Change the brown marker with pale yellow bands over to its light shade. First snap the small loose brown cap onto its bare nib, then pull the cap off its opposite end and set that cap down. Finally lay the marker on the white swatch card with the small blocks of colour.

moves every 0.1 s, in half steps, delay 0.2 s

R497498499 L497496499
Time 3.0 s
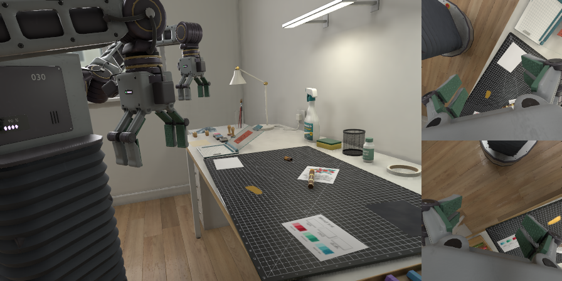C512 R473530364500600500553500585112e389486311 L485513497500600499552500585112e408451563

hold
L500496500
L503496501499502498500
R497496499 L507496500
L513496501496504498500
L516496501496504498500e518516505
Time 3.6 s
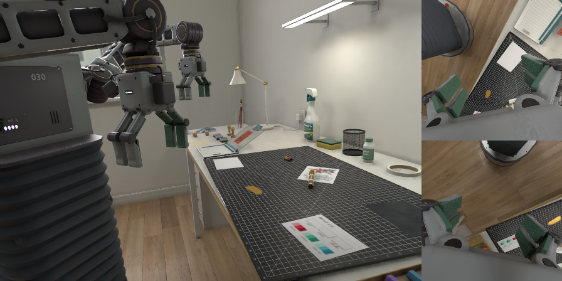C512 R473530364500600500553500585112e389486311 L486513497501600499553501585112e409452563

L521494502496506498500e522520507
L524494503495506496500e523520506
L528496502495508496500e523518506
L531496503494508495500e528524505
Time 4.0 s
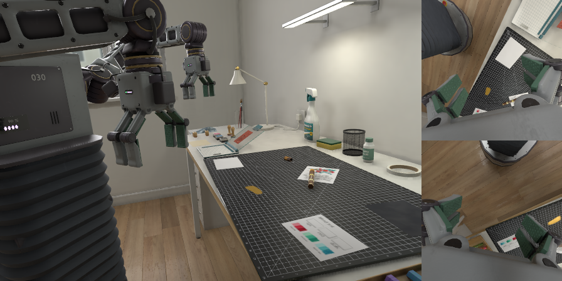C512 R473530364500600500553500585112e389486311 L491513498502600495556503582112e412455564

L535498505494508495500e529528507
L539498504494510495500e532528505
L542498505495510493500e536530502
L545500505494510495500e537534504
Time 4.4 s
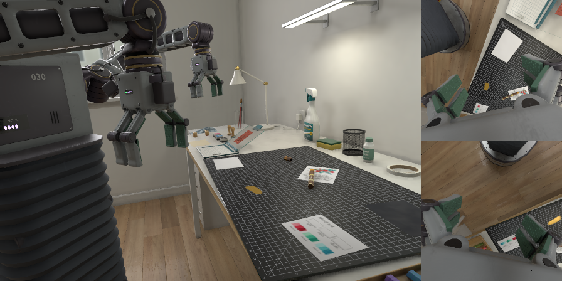C512 R473530364500600500553500585112e389486311 L500513499505599490562505578112e417460565

L548502506494512495500e538536503
L549504505494514495500e542536501
L551508504495514493500e540538499
L554510504494514492500e545542495
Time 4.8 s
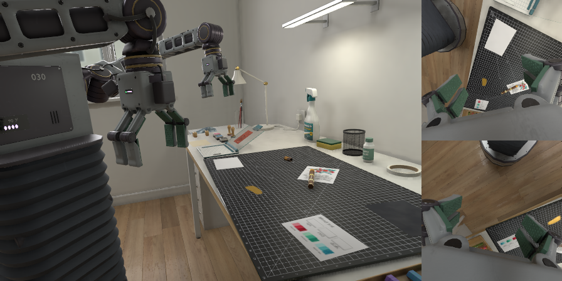C512 R473530364500600500553500585112e389486311 L509514500507599486568506573112e422466566

L556514503494512492500e544542494
L557514502495514493500e548544492
L556518500495514493500e550546488
L557522498495516493500
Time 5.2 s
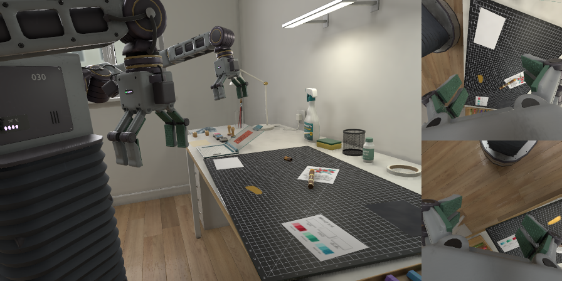C512 R473530364500600500553500585112e389486311 L521517501509598481575506565112e430474566

L557526498498516494500
L557528495498516494500
L556530490498516494500
L555532489499516496500
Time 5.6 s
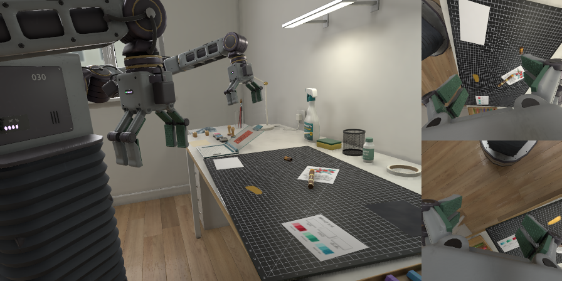C512 R473530364500600500553500585112e389486311 L536523501510597477584504554112e443484561

L551536487501518494500
L551538482501518494500
Re503502505 L549538479502518496500e549538462
L547540477502520496500
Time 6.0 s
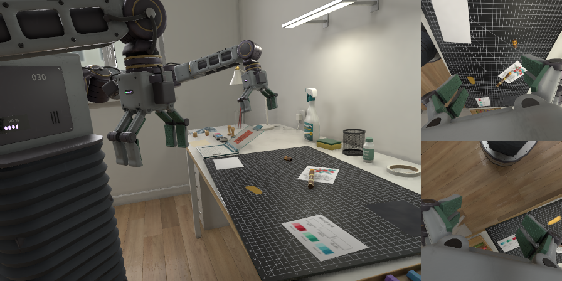C512 R473530364500600500553500585112e389486311 L547531499509596475590503544112e450491557

L547538473504520495500
L542542469505520497500
L539538468505520497500e545524449
L535538466507520495500e543520449
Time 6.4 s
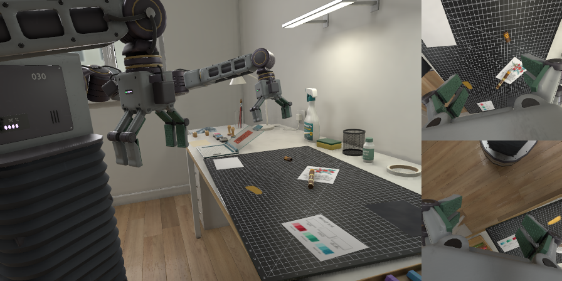C512 R473530364500600500553500585112e389486311 L559541493507597476596500528112e463500546

L532534466507520495500
L528536464506520498500
L526534463508520497500
L523530463508520497500
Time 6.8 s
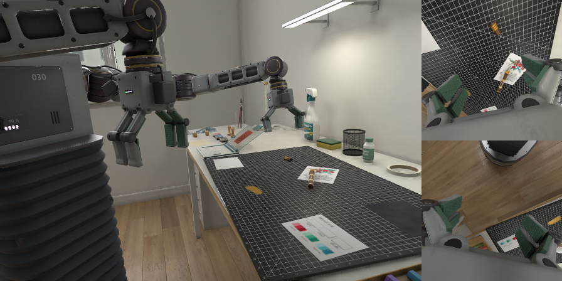C512 R473530364500600500553500585112e389487311 L566549486505598478599498515112e469503538

L521528464508520497500
L518526463508520497500
L516524463508520497500
L512520465508518497500
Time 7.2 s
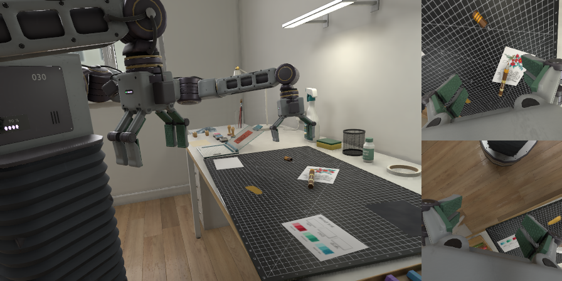C512 R473530364500600500553500585112e389487311 L572558477502599484600497497112e477508524

L511518466509518499500
L509516467509518499500
L507512468509516499500
L506510469506514498500
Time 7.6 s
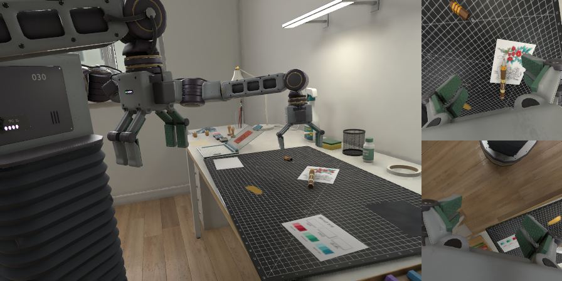C512 R473530364500600500553500585112e389487311 L575563470501599489599498483112e481509514

L505508472506514498500
L503508476507514500500
L501504477507512500500
L501502477506512498500
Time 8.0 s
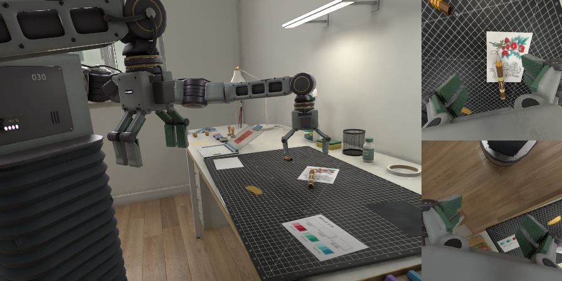C512 R473530364500600500553500585112e389487311 L577566464500600494596499473112e483509506

L500502483506510498500
L499502484504508499500
L498500487502506499500
L498498489502506499500
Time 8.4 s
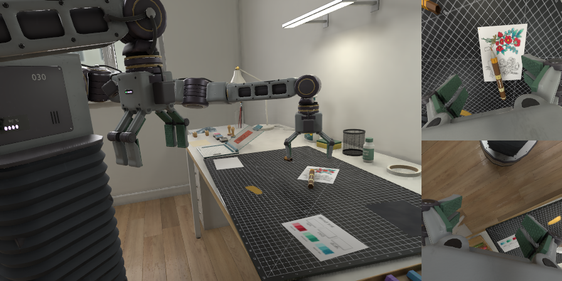C512 R473530364500600500553500585112e389487311 L578567460499600498594500465112e484509500

L497496492504504499500
L497496495
L496496498500502500500
hold
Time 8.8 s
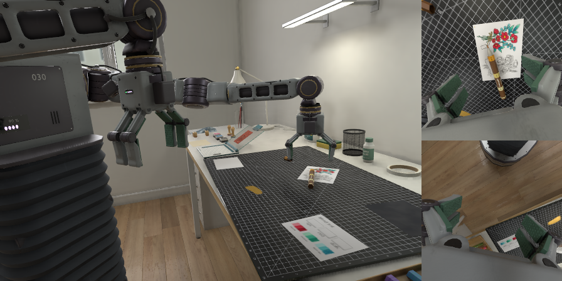C512 R473530364500600500553500585112e389487311 L578568458500600500593500463112e484509498

hold
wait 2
L494494499
L492492498
hold
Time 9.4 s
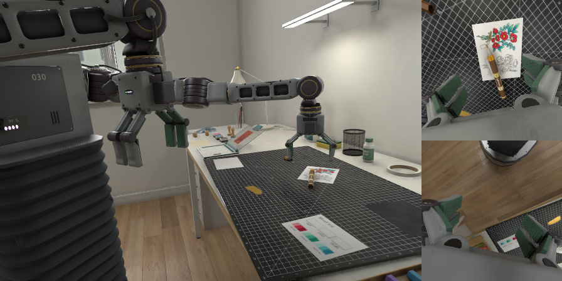C512 R473530364500600500553500585112e389487311 L578568458500600500592500462112e484509497

hold
R498498501499502498481 L496496501502500499478
R508502512501508494500 L496500498
R520508525502514489462 L497504495500500500460
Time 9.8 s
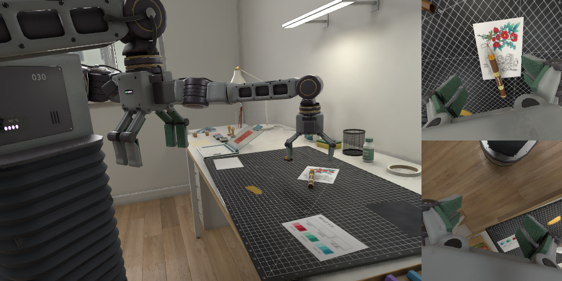C512 R473530364500600500553500585112e389487311 L577567458500600500592500462112e484509498

R533514541501522484500 L496510491499500498462
R541518549501528480468 L495512489499500498460
R545518554503532476500e524504525 L495514489500500500477
R545518554505532475476 L496514488500500500475
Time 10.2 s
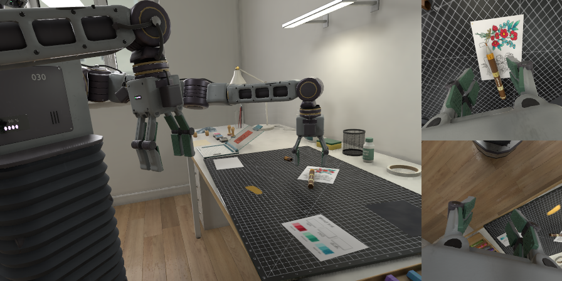C512 R481534372510599500566494575065e393488314 L577570457500600500592500462055e484510497

R546518556506532474500 L495516489
R547518555509532474494 L495518493502498499490
R546518553510530476500 L495522496
R545518554510530476500 L495520496
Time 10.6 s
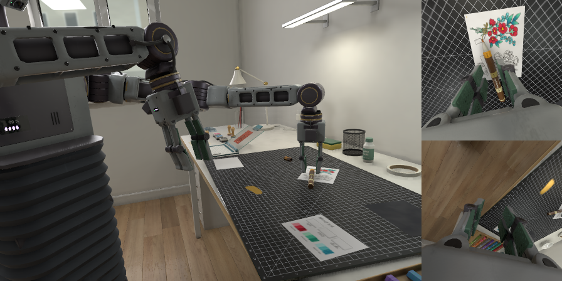C512 R490538382525597499578480560040e397489318 L577574455500600500593500462028e484511495

R546518556512530475500 L496510498
R545516554512528475500e525516536 L496500501499500498500
R536514546512524479500e523512533
R525508533509516484500 Le504494488
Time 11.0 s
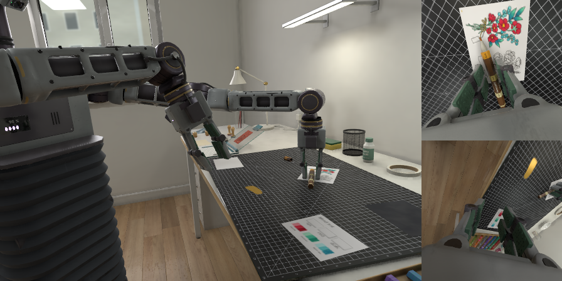C512 R502543396543590499584461537040e404494327 L577578454500600501593500463027e484513494

R513504515505508489500
hold
R496498498
R496496501500500500500 L497494499500500500473
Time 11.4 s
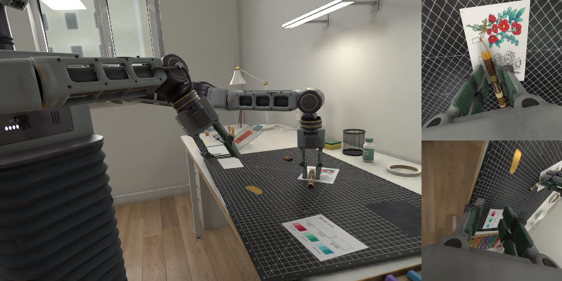C512 R506545400549587498584453528040e406495330 L577578454501600500593500463027e484512495

hold
L496496501
hold
hold
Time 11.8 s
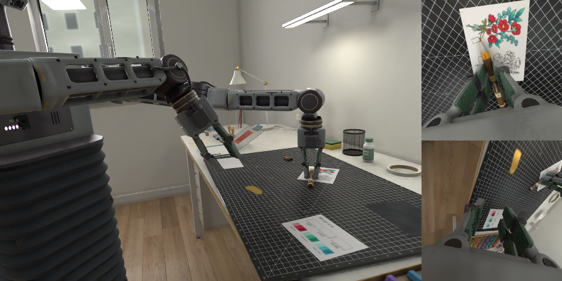C512 R506545400549587498584453528040e406495330 L578578454501600500593500463016e484512494

hold
hold
hold
R496496498
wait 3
L492474498501498502500
R498496504502502499500 L483452497501496504500
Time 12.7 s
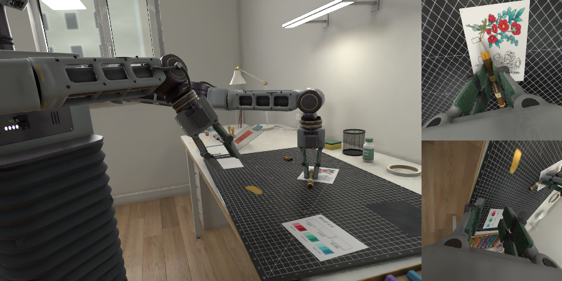C512 R505544400549587498584453528040e405495330 L577578454501600500593500463016e484512494

R508502519504506495500 L454440490501488512500
R523510540506512491500 L422444486502480518500
R541520564511518485500 L403456482503476522500
R554528579515522480500 L392472480504474524500
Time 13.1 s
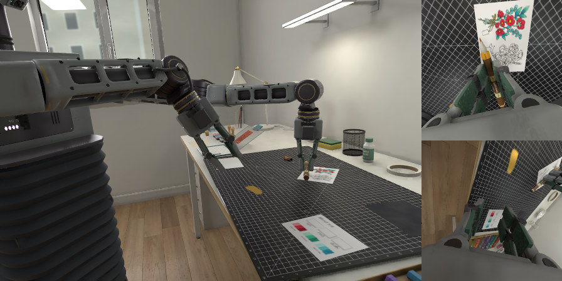C512 R508546404552586498583450523040e408496333 L569567452494600501595506471016e484510501

R563538578517524479500e533534584 L385486477505474525500
R564542565517522479500 L389494477505476525500e491508526
R554540543512516482500 L403496479505480521500e494510516
R539532522508510487500 L425496483504484517500e494510509
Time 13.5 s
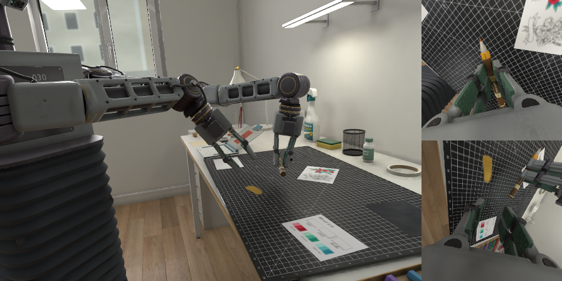C512 R520553418561579498579439506040e413501345 L549564448480598502597521487016e482513508

R521520505 L456498489502492511500
L482496495
R499498498 L494496499501498502500
R497496499502500499500
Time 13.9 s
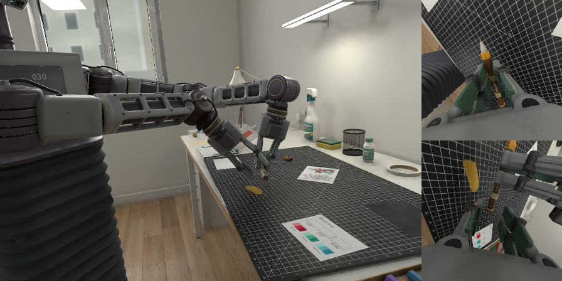C512 R528559423566575497575434498040e415506356 L536564445470595502595530496016e480514513

L497498499
hold
hold
hold
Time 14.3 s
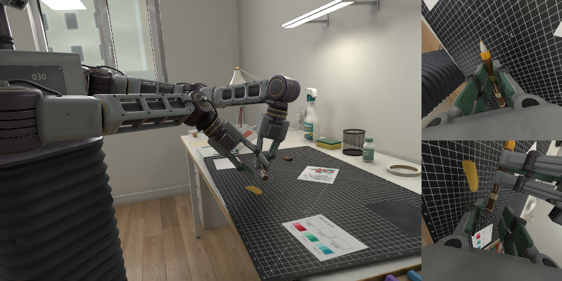C512 R528559423567574498574433497040e415507355 L536564446470595503595530497016e480514513

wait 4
R499504496501500497496
R503514493501502497487
R509522492501502497500
R514524493502500496500
R511520495
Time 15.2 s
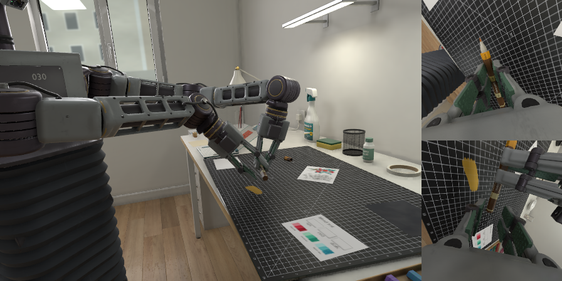C512 R528561422567574498574433497032e415508355 L536564446470595503595530497016e480514513

R508512497
hold
R499498498
hold
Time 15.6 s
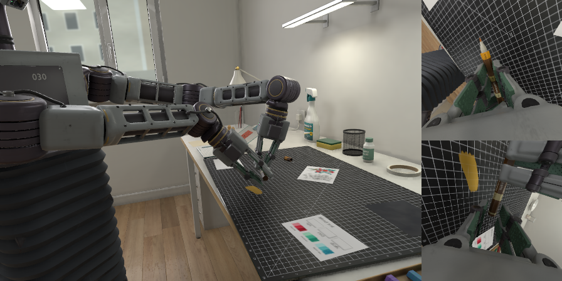C512 R531566421568573498573432496027e415511357 L536564445470595503595530497016e480514513

R497496499500502500473
hold
hold
hold
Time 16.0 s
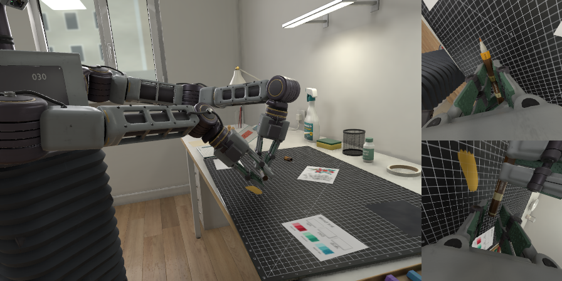C512 R532566421568573498573432496027e415511358 L536564446470595503595530497016e480514513

L497496499
hold
hold
L497496499500500500514
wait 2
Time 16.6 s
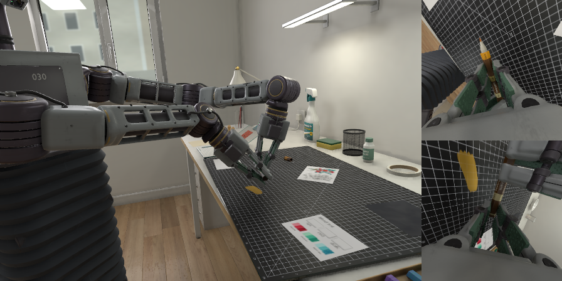C512 R532566421568573498573432496016e415511358 L536564445470595503595530497016e480514513

hold
hold
hold
L501484509500500500504
L509472523500498500510
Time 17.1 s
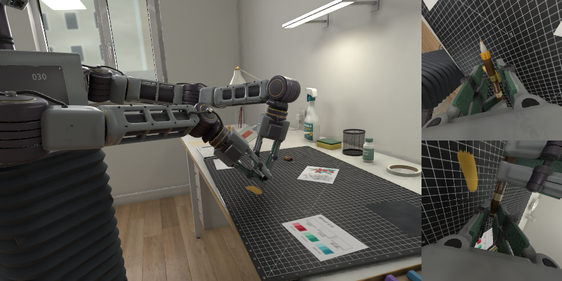C512 R532566421568573498573432496016e415511358 L536564445470595503595531497030e480514513

L522458546501492494500
L531454566503486491500
L542462585504482488500
L547478594505478487500
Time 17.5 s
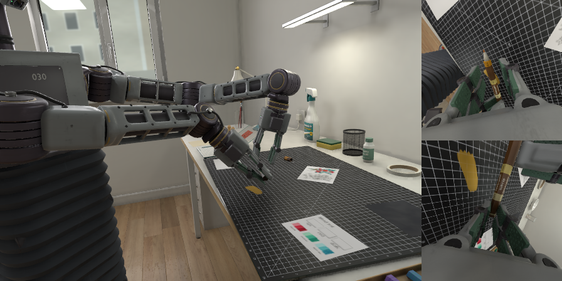C512 R532566421568573498573432496016e415511358 L540558452472596502596528501040e479512515

L551490596505476487500
L551498596505478487500
R496498498 L550506597504478485500
L550512594501476484500e490488524
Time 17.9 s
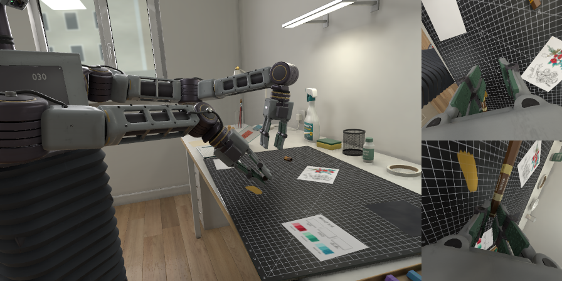C512 R532566421568573498573432496016e415511358 L551555473480598501597519517040e477508524

L550518594501476484500
L548524591503476486500
L545538586503476486500
L542548578501478484500
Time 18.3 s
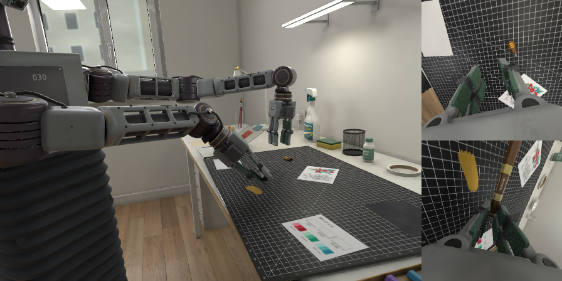C512 R531566421568573498573432496016e415511358 L563560496491600500593508536040e473506530

L529546556501482487500
L514538531500488490500
L504520509
L498506501501498497500
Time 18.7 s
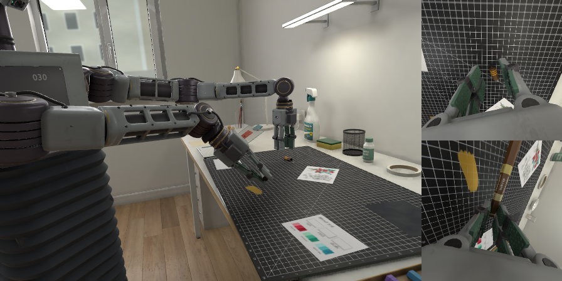C512 R531567421568573498573432496016e415511357 L570569508499600500588501548040e472508531

hold
L497496499
hold
hold
hold
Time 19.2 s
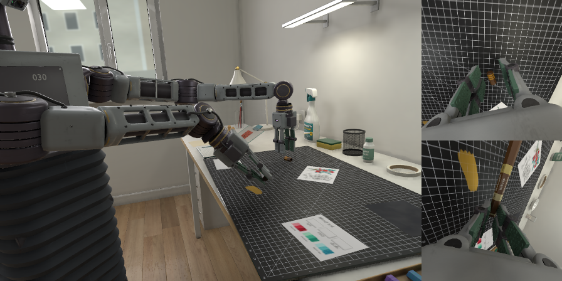C512 R531566421568573498573432496016e415511357 L571571509500600500587500550040e472509532

L497502492500500500496
L495510486500500500487
R497496499 L496520483
L497526485
L496524491
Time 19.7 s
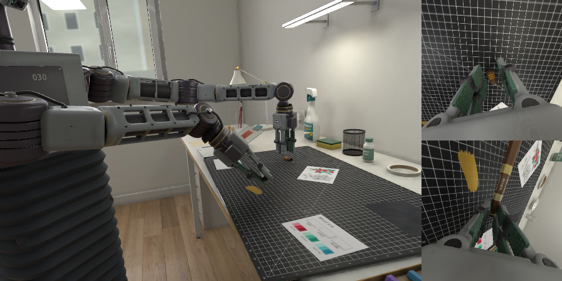C512 R531566421568573498573432496016e415511358 L571573507500600500587500550027e472510531

L495514496
L497504499
hold
hold
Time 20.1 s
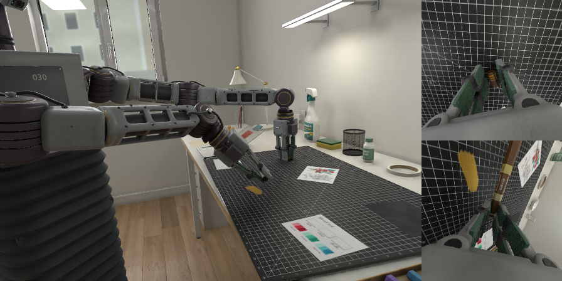C512 R531566421568573498573432496016e415511358 L571578506500600500587500550027e473511530

L496494498500498500473
hold
hold
hold
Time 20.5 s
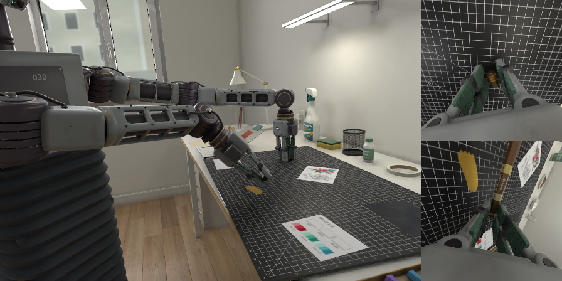C512 R531566421568573498573432496016e415511358 L571578506500600500587500550024e473511530

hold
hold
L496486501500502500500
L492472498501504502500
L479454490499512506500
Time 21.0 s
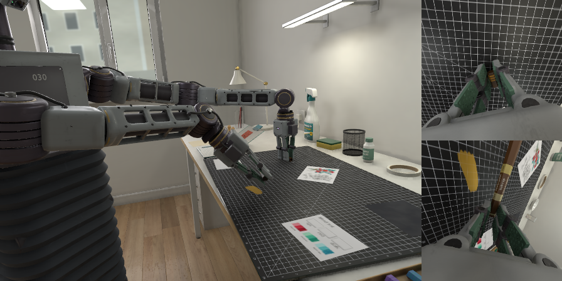C512 R531566421568573498573432496016e415511358 L571578505500600500586500550016e473511530

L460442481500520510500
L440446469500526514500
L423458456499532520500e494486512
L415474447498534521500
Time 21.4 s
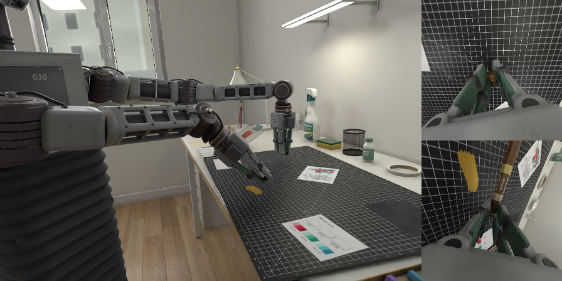C512 R531566421568573498573432496016e415511358 L565569503495600501591504541016e472509532

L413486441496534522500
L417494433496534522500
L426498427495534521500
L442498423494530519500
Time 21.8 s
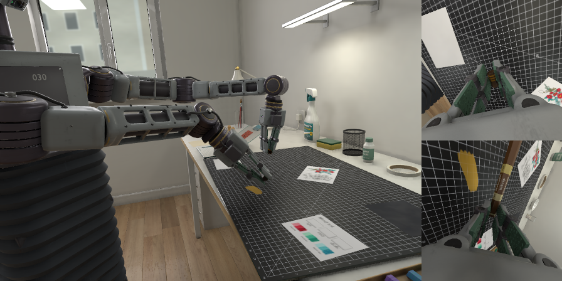C512 R531566421568573498573432496016e415511358 L546565489480598502597520514017e469507537

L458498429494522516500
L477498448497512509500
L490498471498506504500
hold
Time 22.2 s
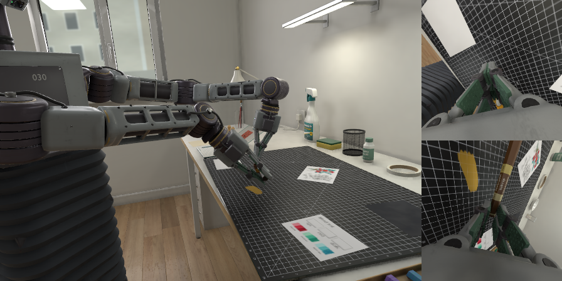C512 R531567421568573498573432496016e415511358 L538565475470595503595530497000e472510531

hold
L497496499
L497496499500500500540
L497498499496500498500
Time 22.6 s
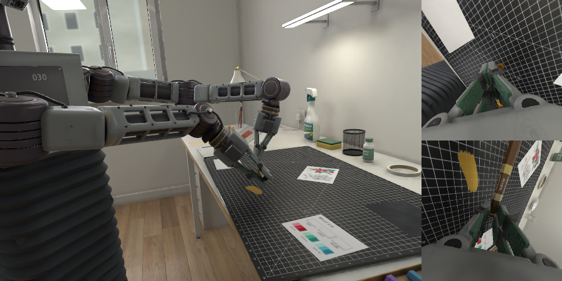C512 R531566421568573498573432496016e415511358 L537565474470595503595531495000e472510531

L497500502491498494500
L496506505482494488500
L496510508473492482500
L495510511469490480500
